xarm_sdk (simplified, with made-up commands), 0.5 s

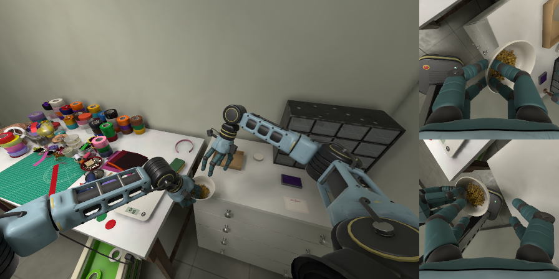R 489 -264 166, -9 39 -92, 24 -89 -40, 77, tips 18 -46 131, 19 47 131, -19 46 131, -19 -46 131. L 457 -146 107, 10 -39 -91, 23 -89 40, 0, tips 19 8 130, 19 -7 130, -19 -7 131, -19 8 131. Camera 130 -43 642, 69 -37 -62, -48 -88 0
right.set_servo_cartesian([489.5, -264.2, 166.0, -156.4, -0.6, 14.8])
right.set_gripper_position(583)
right.move_thumb(18.5, -46.3, 131.3)
right.move_index(18.6, 46.5, 131.1)
right.move_middle(-18.6, 46.4, 131.3)
right.move_ring(-18.6, -46.1, 131.1)
left.set_servo_cartesian([456.5, -145.9, 107.4, 156.2, 0.0, 14.4])
left.set_gripper_position(0)
left.move_thumb(19.1, 8.0, 130.2)
left.move_index(18.6, -7.2, 130.5)
left.move_middle(-18.6, -6.9, 130.5)
left.move_ring(-18.6, 7.7, 130.7)

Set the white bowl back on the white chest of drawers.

right.set_servo_cartesian([488.2, -260.9, 166.1, -155.9, 0.0, 14.9])
right.set_gripper_position(564)
right.move_thumb(18.5, -44.3, 131.3)
right.move_index(18.6, 43.9, 131.1)
right.move_middle(-18.6, 44.3, 131.3)
right.move_ring(-18.6, -43.8, 131.1)
left.set_servo_cartesian([456.5, -145.9, 107.6, 156.1, 0.0, 14.4])
left.move_thumb(19.1, -10.0, 120.2)
left.move_index(17.6, 20.8, 112.4)
left.move_middle(-19.6, 21.0, 112.5)
left.move_ring(-19.6, -21.3, 111.7)
